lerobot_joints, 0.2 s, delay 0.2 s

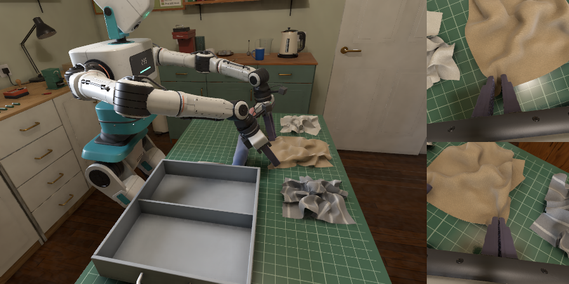R joints 94 37 -113 81 -102 40 33, 669 -191 18, 53 19 -83, 34 -94 0, 2. L joints 84 -6 -90 32 79 -71 -155, 668 -3 16, 27 -7 -96, -26 -97 0, 15. Torso joints 295. Base. Camera 589 -904 508, -17 85 -50, 98 17 -5
{"right_j1.pos": 94.1, "right_j2.pos": 37.1, "right_j3.pos": -112.9, "right_j4.pos": 80.6, "right_j5.pos": -102.1, "right_j6.pos": 40.0, "right_j7.pos": 33.0, "right_grip.pos": 1, "left_j1.pos": 84.1, "left_j2.pos": -6.5, "left_j3.pos": -89.5, "left_j4.pos": 32.1, "left_j5.pos": 79.2, "left_j6.pos": -71.1, "left_j7.pos": -155.1, "left_grip.pos": 12, "t1.pos": 295.2, "forward.pos": 0.0, "left.pos": 0.0, "turn_left.pos": 0.0}

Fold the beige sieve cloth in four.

{"right_j1.pos": 93.9, "right_j2.pos": 37.0, "right_j3.pos": -112.9, "right_j4.pos": 80.3, "right_j5.pos": -101.8, "right_j6.pos": 40.0, "right_j7.pos": 32.7, "right_grip.pos": 2, "left_j1.pos": 83.9, "left_j2.pos": -6.5, "left_j3.pos": -89.3, "left_j4.pos": 32.0, "left_j5.pos": 79.3, "left_j6.pos": -71.0, "left_j7.pos": -155.3, "left_grip.pos": 7, "t1.pos": 295.0, "forward.pos": -0.1, "left.pos": 0.0, "turn_left.pos": 0.0}
